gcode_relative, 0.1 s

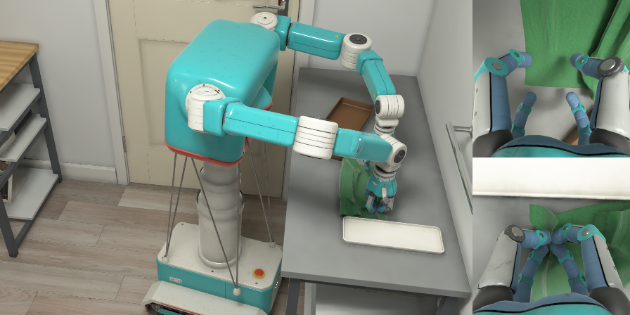R 539 -153 8, 1 0 -100, -83 55 -1, 1, tips 0 -7 118, 9 0 116, 0 7 116, -11 0 118. L 511 20 40, -1 1 -100, -56 -83 0, 62, tips 0 37 123, 38 0 123, 0 -38 123, -38 0 123. Base. Camera 514 -1454 1114, -24 76 -60, 95 32 2

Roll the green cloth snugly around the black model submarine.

T1 G91 G1 X0.0 Y0.0 Z0.0 A0.0 B0.0 C0.0 S0.0
T2 G91 G1 X-0.1 Y-0.1 Z-9.6 A0.0 B0.0 C0.0 S62.7
